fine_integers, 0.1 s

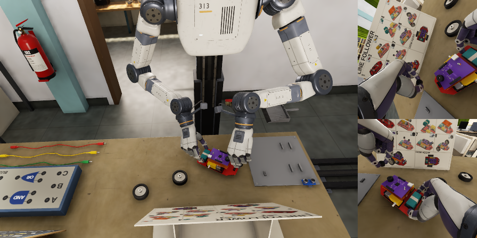R 380 -59 25, 16 51 -84, 96 -27 2, 34, tips 20 14 124, 17 82 125, 6 44 73, -10 40 65, -22 40 58. L 475 64 94, 14 26 -96, -85 53 2, 5, tips 16 -33 124, 16 -61 125, 7 -45 63, -10 -43 55, -22 -42 50. Base. Camera 932 -108 771, -72 -5 -70, -1 100 -7
38041,-5948,2460,-21751,-16664,-6539,3378,1984,1430,12382,1654,8249,12510,608,4367,7324,-963,4001,6515,-2164,3972,5846,47511,6411,9351,-13978,25189,2399,480,1584,-3325,12380,1584,-6071,12512,651,-4539,6283,-1006,-4327,5545,-2197,-4195,5045,0,0,0

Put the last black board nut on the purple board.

37848,-6065,1474,-21846,-16655,-6290,3168,1510,1537,12395,1536,7898,12504,611,4369,7247,-964,4004,6530,-2148,3972,5850,45654,4092,10056,-10217,27470,1458,0,1707,-4412,12071,1733,-5076,12200,646,-4459,6348,-1039,-4270,5558,-2151,-4176,5102,-2,12,-1
